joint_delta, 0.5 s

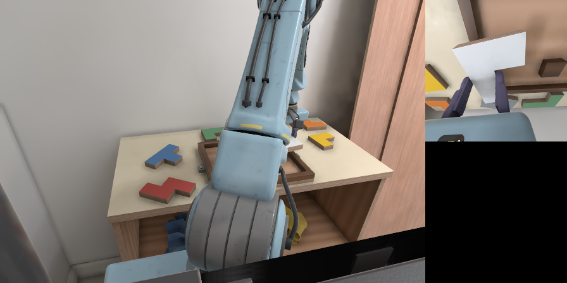R joints 32 42 -2 96 -11 49 -56, 510 -302 84, -1 0 -100, -15 99 0, 43. Torso joints 505. Base. Camera -165 83 486, 85 -19 -49, -22 -98 0

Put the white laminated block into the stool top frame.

R498506639526362473170487
